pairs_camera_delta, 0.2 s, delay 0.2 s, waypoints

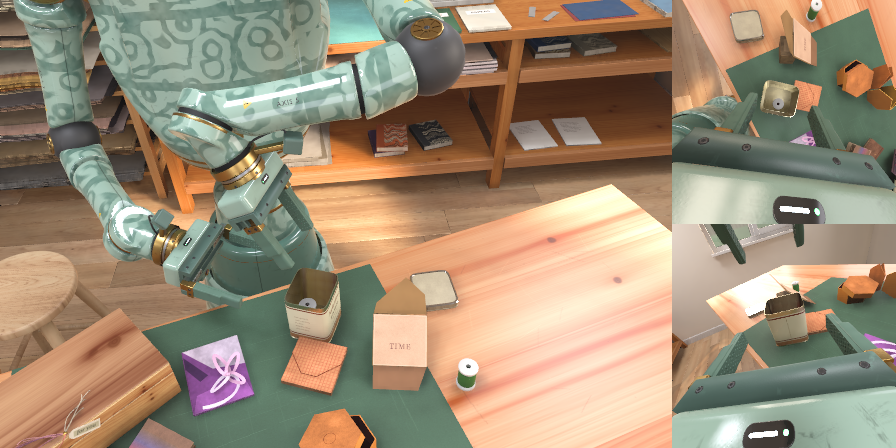R -135 76 875, 95 29 -14, -30 65 -70, 110. L -60 24 792, 50 73 46, -30 64 -70, 71. Camera 727, -6 -74 -67

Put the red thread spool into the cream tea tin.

done
